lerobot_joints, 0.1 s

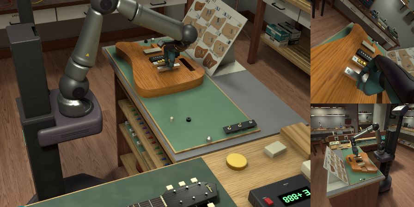R joints -4 24 -15 93 46 78 -115, 495 60 939, -1 4 -100, 2 100 4, 5, tips 15 32 124, 16 60 126, 7 45 63, -10 43 56, -22 42 51. Torso joints 557. Base. Camera -184 -1321 1831, 33 74 -58, 92 -39 2
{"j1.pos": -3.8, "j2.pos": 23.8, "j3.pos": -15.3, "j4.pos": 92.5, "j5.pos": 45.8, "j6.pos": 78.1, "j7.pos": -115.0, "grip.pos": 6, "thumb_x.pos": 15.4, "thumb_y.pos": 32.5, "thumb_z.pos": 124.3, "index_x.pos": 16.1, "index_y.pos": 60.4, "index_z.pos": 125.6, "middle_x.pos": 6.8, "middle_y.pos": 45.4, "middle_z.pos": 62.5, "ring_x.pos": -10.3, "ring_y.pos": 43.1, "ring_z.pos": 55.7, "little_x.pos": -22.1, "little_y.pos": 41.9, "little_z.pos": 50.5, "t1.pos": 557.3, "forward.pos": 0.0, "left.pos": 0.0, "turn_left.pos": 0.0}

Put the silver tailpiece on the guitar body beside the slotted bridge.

{"j1.pos": -3.7, "j2.pos": 24.4, "j3.pos": -15.0, "j4.pos": 93.4, "j5.pos": 46.1, "j6.pos": 76.9, "j7.pos": -116.0, "grip.pos": 0, "thumb_x.pos": 16.0, "thumb_y.pos": 44.4, "thumb_z.pos": 121.2, "index_x.pos": 17.5, "index_y.pos": 48.8, "index_z.pos": 122.0, "middle_x.pos": 6.8, "middle_y.pos": 45.5, "middle_z.pos": 62.5, "ring_x.pos": -10.5, "ring_y.pos": 43.4, "ring_z.pos": 55.7, "little_x.pos": -21.3, "little_y.pos": 41.0, "little_z.pos": 51.0, "t1.pos": 557.4, "forward.pos": -0.1, "left.pos": 0.0, "turn_left.pos": 0.0}
